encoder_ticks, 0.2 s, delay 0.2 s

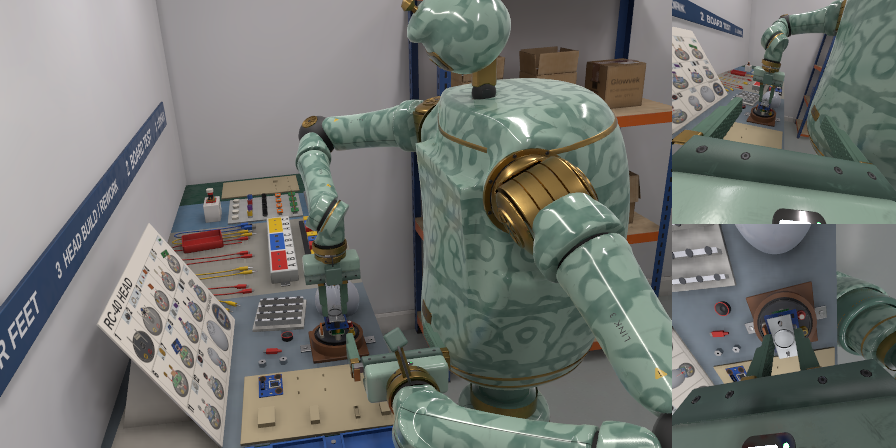R joints 87 45 -113 133 -141 88 -24, 302 -173 88, 0 -1 -100, -100 -2 0, 29. L joints -21 60 -10 129 158 -60 93, 243 144 208, 2 -100 -1, -100 -2 0, 110. Torso joints 376. Base. Camera 380 923 718, -8 -92 -37, -99 11 -7
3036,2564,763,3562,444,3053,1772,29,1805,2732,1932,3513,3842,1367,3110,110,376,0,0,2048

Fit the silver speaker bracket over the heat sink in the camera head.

3032,2560,762,3561,441,3053,1776,23,1805,2732,1932,3513,3842,1367,3110,110,376,0,0,2048
